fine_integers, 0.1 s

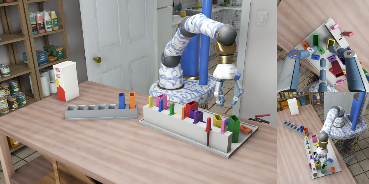R 461 475 1135, 10 11 -99, 28 -96 -8, 37, tips 0 -26 147, 23 13 147, -23 14 146. Base. Camera 1477 826 1611, -74 -56 -38, -59 81 -4
46069,47506,113514,-30089,-4257,-1728,3722,0,-2643,14680,2317,1318,14677,-2305,1357,14630,0,0,0

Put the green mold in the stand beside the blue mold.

45681,50591,111174,-30263,-3471,-1587,3700,0,-2641,14685,2350,1327,14687,-2310,1370,14625,-2,-1,1
